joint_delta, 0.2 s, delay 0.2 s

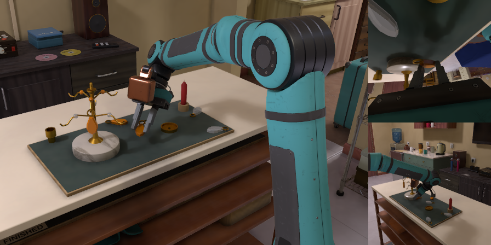R joints 23 13 100 31 94 -137, 669 -129 68, -17 63 -75, -95 -30 -4, 29. Camera -57 567 615, 56 -69 -47, -77 -64 3

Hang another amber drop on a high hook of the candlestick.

R482436512477348636496
